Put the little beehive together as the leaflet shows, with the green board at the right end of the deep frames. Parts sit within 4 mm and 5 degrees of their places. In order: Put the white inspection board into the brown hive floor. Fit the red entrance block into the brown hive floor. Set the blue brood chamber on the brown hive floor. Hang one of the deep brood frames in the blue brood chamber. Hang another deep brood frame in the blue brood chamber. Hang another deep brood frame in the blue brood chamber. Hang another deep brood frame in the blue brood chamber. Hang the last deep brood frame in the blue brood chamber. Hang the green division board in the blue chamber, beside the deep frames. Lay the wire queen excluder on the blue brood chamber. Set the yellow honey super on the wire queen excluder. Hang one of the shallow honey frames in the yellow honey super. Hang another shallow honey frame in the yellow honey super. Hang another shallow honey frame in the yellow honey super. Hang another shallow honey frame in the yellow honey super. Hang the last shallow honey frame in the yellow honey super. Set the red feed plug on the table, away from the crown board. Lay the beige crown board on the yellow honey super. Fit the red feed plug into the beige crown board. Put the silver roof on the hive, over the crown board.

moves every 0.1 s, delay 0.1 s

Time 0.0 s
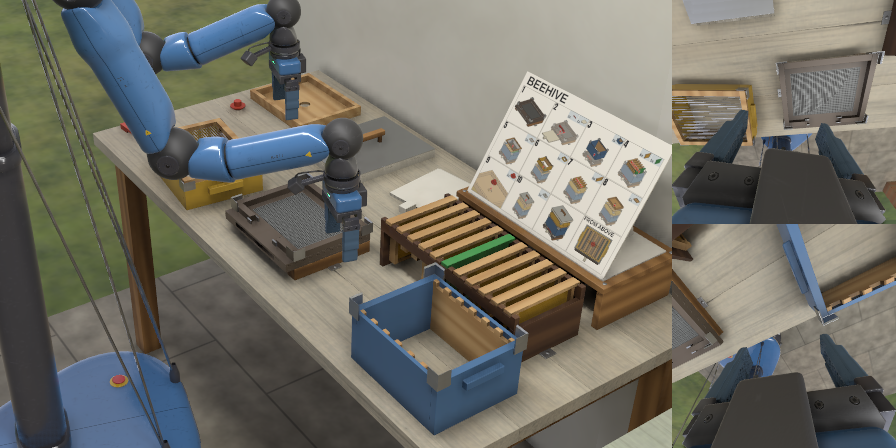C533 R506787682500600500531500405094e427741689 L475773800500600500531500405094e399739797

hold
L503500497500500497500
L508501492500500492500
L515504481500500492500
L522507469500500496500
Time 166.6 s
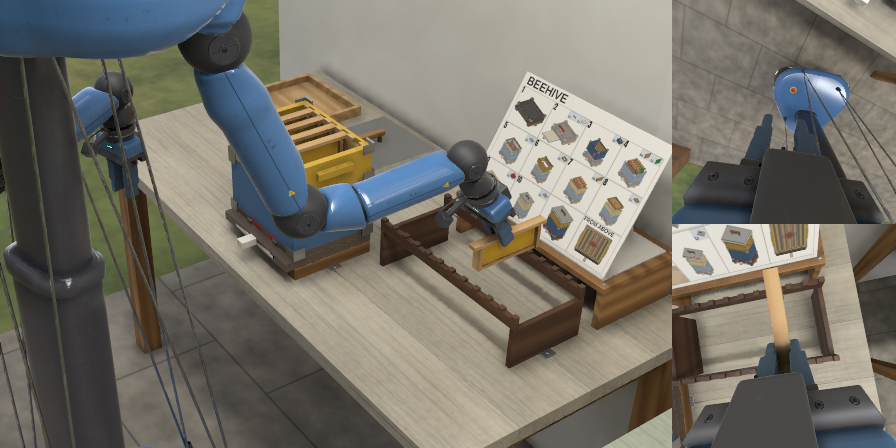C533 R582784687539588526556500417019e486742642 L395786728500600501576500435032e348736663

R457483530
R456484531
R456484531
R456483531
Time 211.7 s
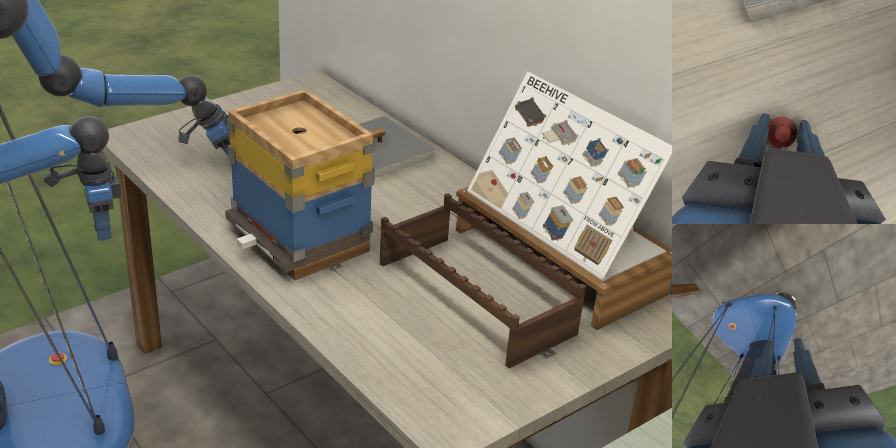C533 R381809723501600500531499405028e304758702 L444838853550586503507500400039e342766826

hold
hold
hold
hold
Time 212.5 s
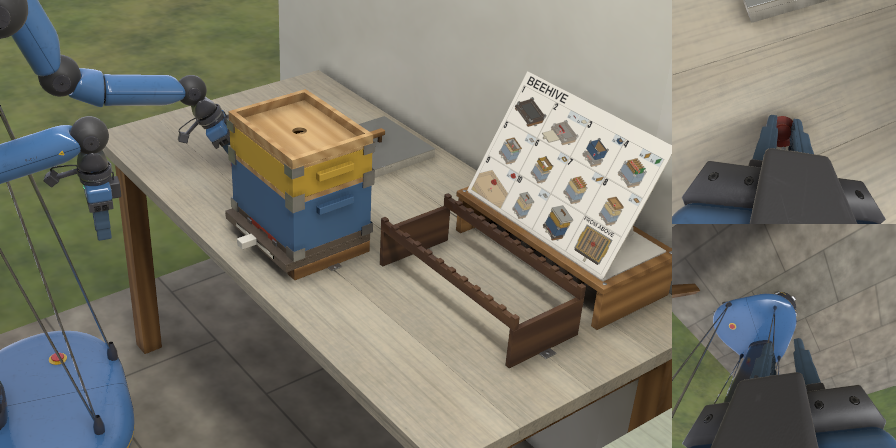C533 R381809723501600500531499405028e304758702 L444837853550586503507500400020e342766826

L504466492
L509456483
L512453476
L515454472
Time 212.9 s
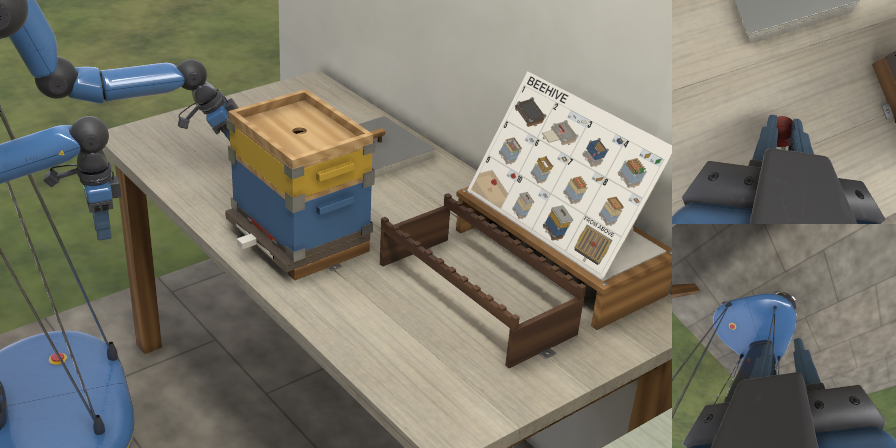C533 R381809723501600500531499405028e304758702 L446823849551586503507500400020e340766824

L516455471500500500500
L516456472
L515456471
L515455471
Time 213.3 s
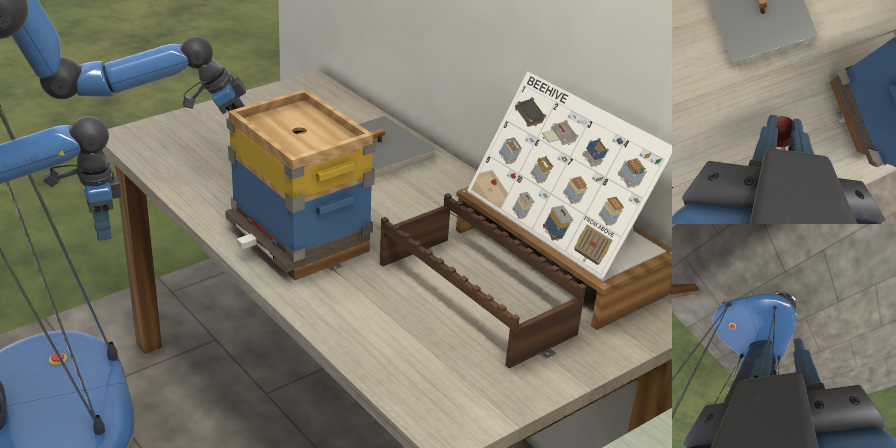C533 R381809723501600500531499405028e304758702 L452803837551586504507500400020e344765822

L515455471
L515456471
L515456471
L515455471
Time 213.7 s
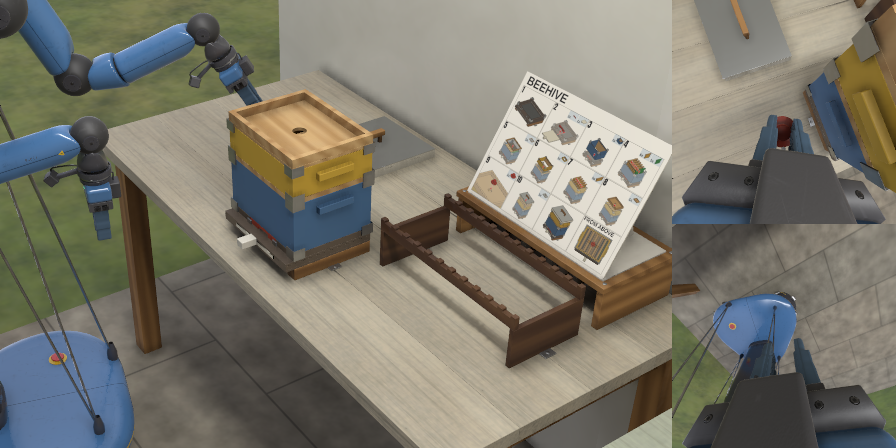C533 R381809723501600500531499405028e304758702 L458784824550586503507500400020e354761818

L516456470
L517460468
L520470462
L522481457
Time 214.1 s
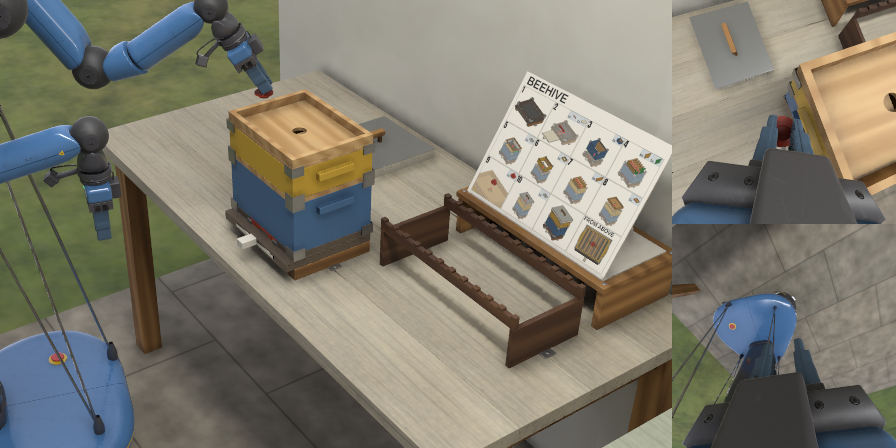C533 R381809723501600500531499405028e304758702 L465765810550586503507500400020e366754813

L524491453
L526496451500500499500
L526499451
L524499453
